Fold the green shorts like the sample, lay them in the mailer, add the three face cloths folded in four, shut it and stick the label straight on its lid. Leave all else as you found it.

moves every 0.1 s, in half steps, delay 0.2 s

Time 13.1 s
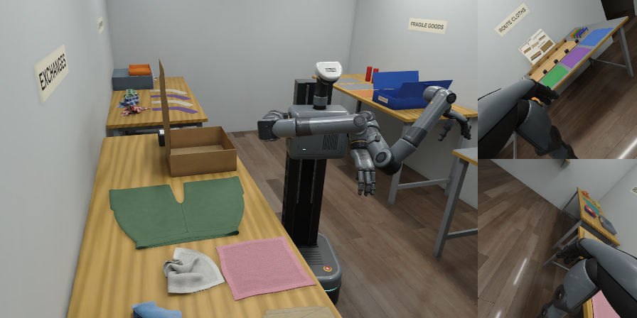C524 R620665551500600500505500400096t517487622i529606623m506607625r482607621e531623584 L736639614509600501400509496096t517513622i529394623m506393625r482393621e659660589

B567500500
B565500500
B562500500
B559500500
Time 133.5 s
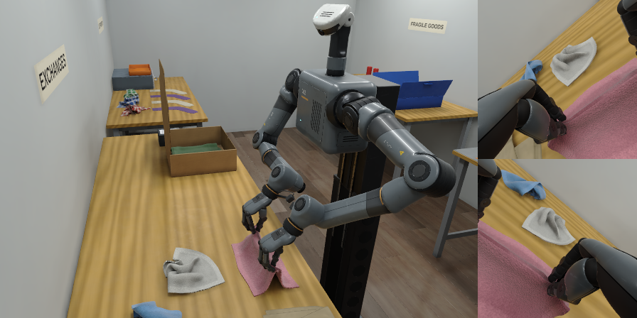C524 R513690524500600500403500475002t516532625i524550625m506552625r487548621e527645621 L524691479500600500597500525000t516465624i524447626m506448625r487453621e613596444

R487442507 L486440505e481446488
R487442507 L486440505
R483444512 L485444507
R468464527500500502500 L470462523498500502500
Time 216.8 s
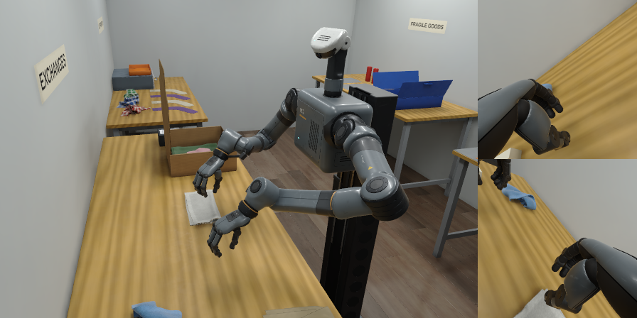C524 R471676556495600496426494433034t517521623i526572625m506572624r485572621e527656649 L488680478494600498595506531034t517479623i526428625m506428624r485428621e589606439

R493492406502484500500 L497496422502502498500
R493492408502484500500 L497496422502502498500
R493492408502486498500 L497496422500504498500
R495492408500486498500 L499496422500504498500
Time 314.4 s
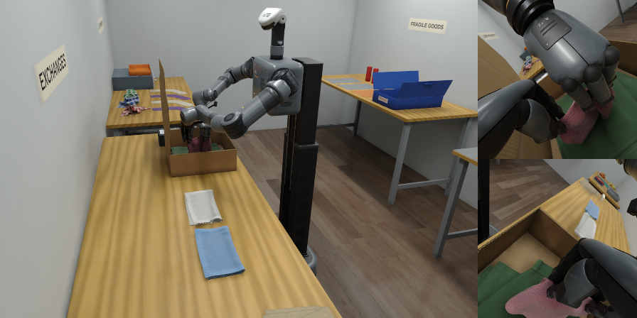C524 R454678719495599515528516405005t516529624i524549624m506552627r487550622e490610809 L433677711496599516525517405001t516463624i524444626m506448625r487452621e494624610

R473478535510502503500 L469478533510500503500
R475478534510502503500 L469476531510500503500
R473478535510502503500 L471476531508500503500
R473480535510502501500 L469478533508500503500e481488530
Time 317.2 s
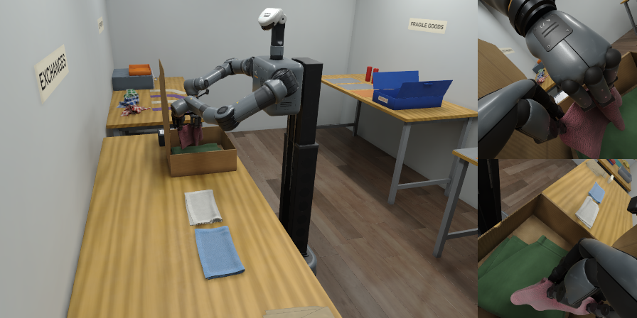C524 R441667735492595529524530408005t516528624i524548624m506551626r487548621e489599811 L420667727493595529524530408001t516463624i524444626m506448625r487452621e487621624

R511496463484500496500 L506496459484500496500
R514494455481502494500 L508494453482500496500
R514494453481502494500 L508494451480500496500
R514494455480500496500 L509494451479500494500
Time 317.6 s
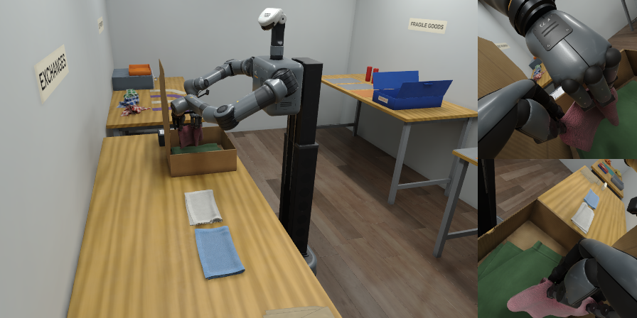C524 R443666728494598520525520405005t516529624i524549624m506552627r487549621e489602810 L421666721495598521525521405001t516463624i524444626m506448625r487452621e486619620

R514494455479500494500 L510492453479500494500
R514494457479502494500 L508494455479500494500
R512494455479502494500 L508496453479500494500
R514498455482500496500 L510498453480500496500
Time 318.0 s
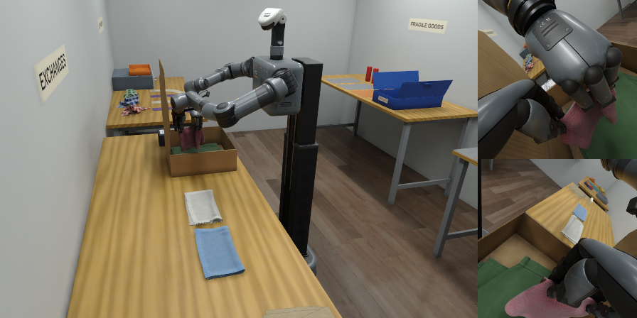C524 R446665717498600505525505403005t516530624i524549625m506552627r487549622e488607809 L424665711499600506525506403001t516463624i524445626m506448625r487453621e486614615

R514504455482500496500 L510502453482500496500
R514506455482500496500 L510504455482500496500
R514504457482500496500 L510504455482500496500e501478484
R514504457484500496500 L510504455482500496500e501478484
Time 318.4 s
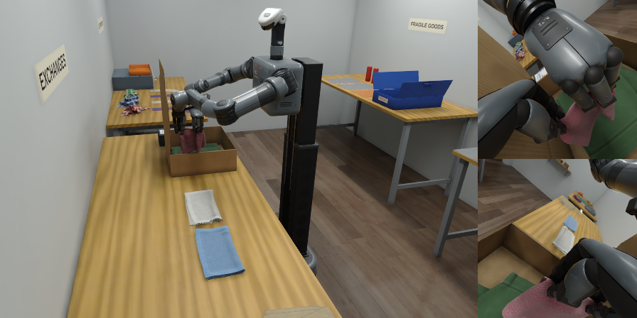C524 R448665707502600492526491404005t516530624i524550625m506553628r487549622e488613806 L426665701502600492525492404001t516464624i524445626m506448625r487453621e486610611

R514506457484502496500 L510506455484500496500e501482484
R514506457482502496500 L510506455483500494500
R514506459484500496500 L510504457484500496500
R510504475490500497500 L506502473488500497500
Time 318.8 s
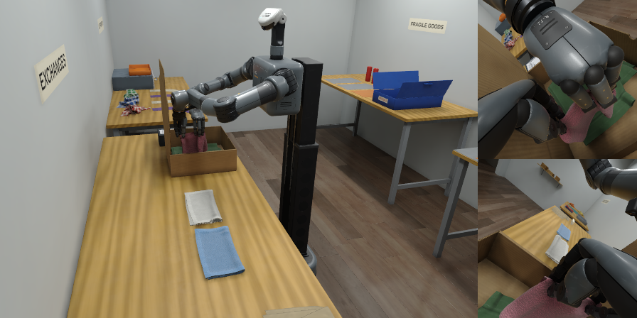C524 R451666697505598479525479406005t516531624i524550625m506553628r487549622e487619803 L428666691505598480525479405000t516464624i524445626m506448625r487453621e486606608

R505502491 L501502490
hold
hold
hold
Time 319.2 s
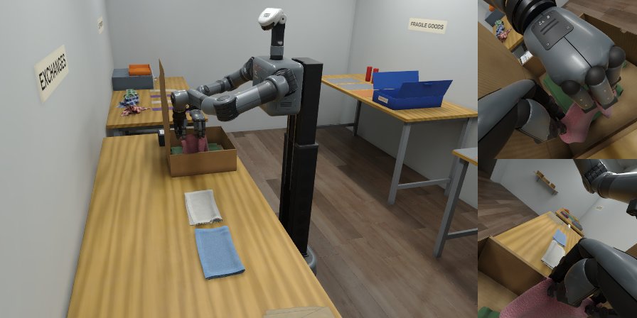C524 R452667694506597475525474407005t516531624i524551625m506553628r487549622e487622802 L429666687507597475525474407000t516464624i524445626m506448625r487453621e486605607

hold
hold
hold
hold
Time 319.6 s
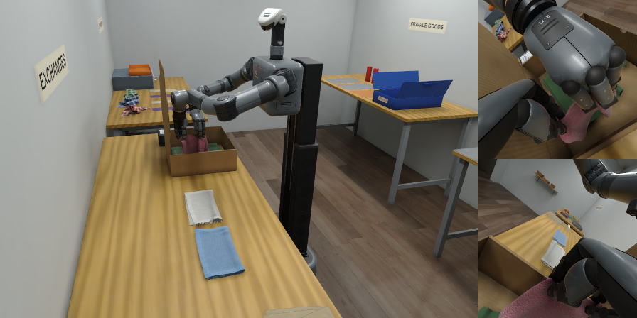C524 R452667694506597475525474407005t516531624i524551625m506553628r487549622e487622802 L429666687507597475525474407000t516464624i524445626m506448625r487453621e486605607

hold
hold
hold
hold
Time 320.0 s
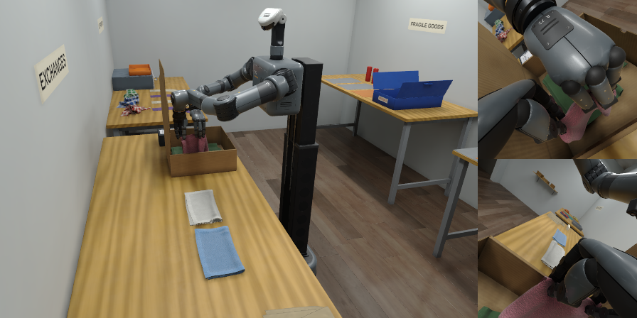C524 R452667694506597475525474407005t516531624i524551625m506553628r487549622e487622802 L429666687507597475525474407000t516464624i524445626m506448625r487453621e486605607

hold
hold
hold
hold
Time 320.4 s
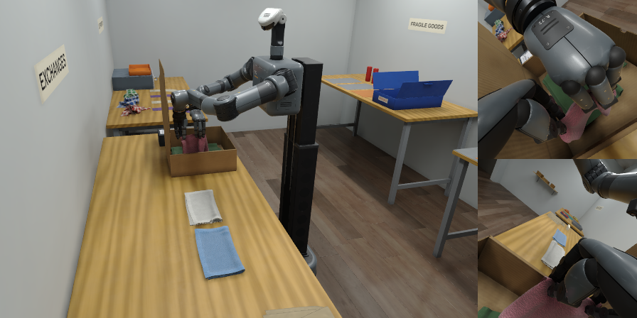C524 R452667694506597475525474407005t516531624i524551625m506553628r487549622e487622802 L429666687507597475525474407000t516464624i524445626m506448625r487453621e486605607

hold
hold
hold
hold
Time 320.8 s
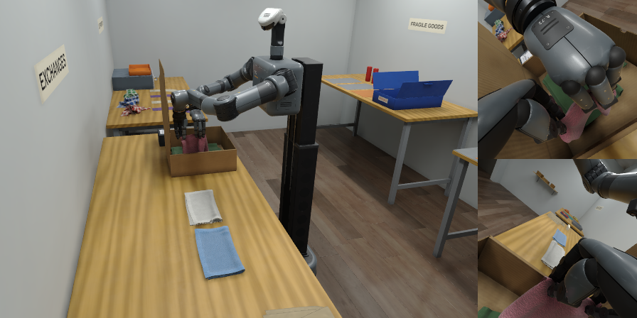C524 R452667694506597475525474407005t516531624i524551625m506553628r487549622e487622802 L429666687507597475525474407000t516464624i524445626m506448625r487453621e486605607

hold
hold
hold
R502516502494500499500 L498514498498500500500
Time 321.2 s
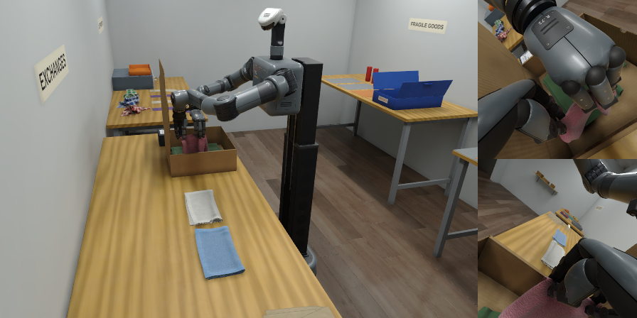C524 R452667694506597475525474407005t516531624i524551625m506553628r487549622e487622802 L429666687507597475525474407000t516464624i524445626m506448625r487453621e486605607

R500530502490500497500 L498530500494500499500
R500536504489500495500 L498536502492500499500
R501536508490500497500 L496534504494500499500
R497528516492502499500 L493528515
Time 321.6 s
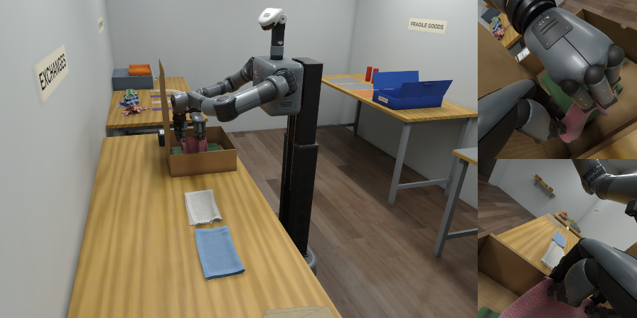C524 R451672694508595470525469408004t516531624i524551625m506554628r487549622e490625801 L429671688507596472525471408000t516464624i524445626m506448625r487453621e486607609

R494520527 L490520525498500500500
R493518533 L491516531
R493518535 L491516533
R491516535 L489516531
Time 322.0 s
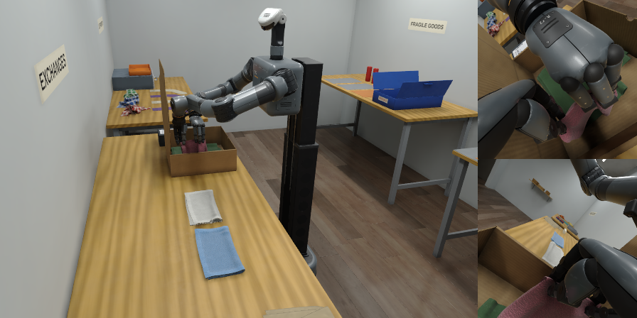C524 R450676699508594466524466409004t516531624i524551625m506554628r487549622e493626803 L428676692508595470524469408000t516464624i524445626m506448625r487453621e484609615

R491518535 L489516531
R493522531 L489520529
R495528531 L491524529502500502500
R495530531 L490526527504500502500
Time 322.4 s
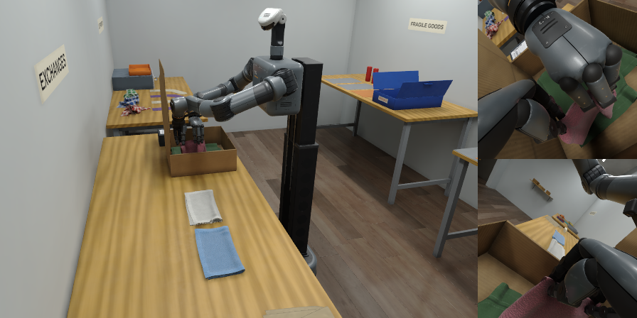C524 R448680706508594466524465409004t516531624i524551625m506554628r487549622e496625804 L426680700508595470524469408000t516464624i524445626m506448625r487453621e482611623

R493528529e504498502 L490528525504500502500
R493528529 L490528527
R495530531 L491528529502502502500
R495530533 L493528529504502504500
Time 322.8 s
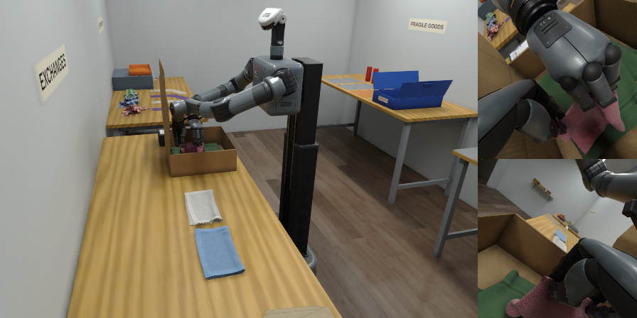C524 R446686712508594466524465409004t516531624i524551625m506554628r487549622e497625805 L424686706508596473525472407000t516464624i524445626m506448625r487453621e482614630

R493530531 L492528527
R495528529 L490526525504500502500
R495528529 L490526525506500501500
R495530529 L490526525506500503500
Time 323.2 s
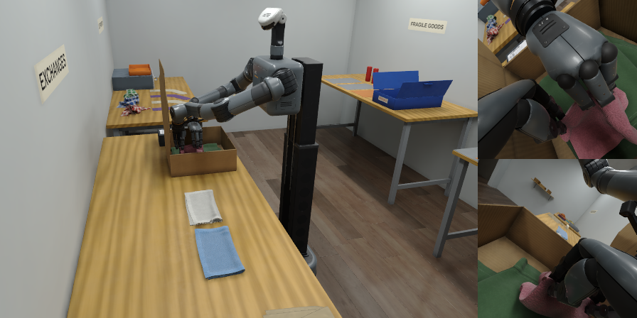C524 R445692719508594466524465409004t516531624i524551625m506554628r487549622e499626805 L423692712507597475524474406000t516464624i524445626m506448625r487453621e482616638

R495530529 L492526525504500504500
R495528529 L492526527504500502500e502498538
R495528529 L492526527506500501500e498490538
R495528529 L490526525506500503500e502492542
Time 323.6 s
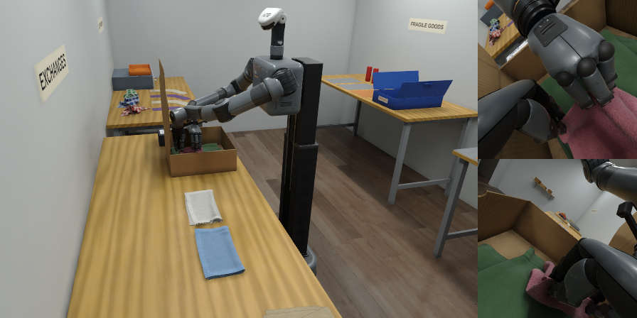C524 R443697725508594466524465409004t516531624i524551625m506554628r487548621e499628804 L421697718506598479525479405000t516464624i524445626m506448625r487452621e483618645

R494526527 L490524523506500503500e504494544
R497518516 L493514515
hold
hold
